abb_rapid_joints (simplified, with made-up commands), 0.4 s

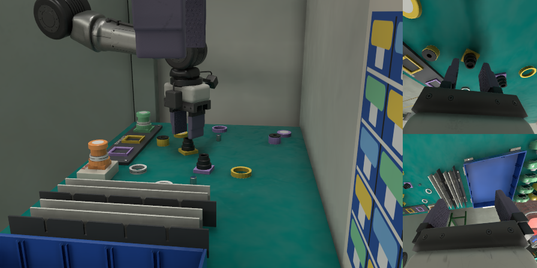R joints 28 46 -50 121 50 -98 57, 385 -229 280, 0 0 -100, 0 -100 0, 94. L joints -12 17 -14 98 13 -82 70, 299 253 53, 0 0 -100, 81 -59 0, 43. Torso joints 604. Base. Camera 467 -595 302, -15 95 -29, 99 16 -1
T_ROB_R: MoveAbsJ [27.6,46.0,-50.4,120.6,50.5,-98.3,56.7], v10, fine, tool0;
T_ROB_R: g_MoveTo 94.0;
T_ROB_L: MoveAbsJ [-12.5,16.6,-14.2,98.1,12.8,-81.6,70.0], v10, fine, tool0;
T_ROB_L: g_MoveTo 42.6;
Set_torso [604.5];
Set_base [0.0,0.0,0.0];

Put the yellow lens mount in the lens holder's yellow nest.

T_ROB_L: MoveAbsJ [-12.0,16.1,-14.5,95.2,12.5,-79.3,69.6], v40, fine, tool0;
Set_base [-0.1,0.0,0.0];
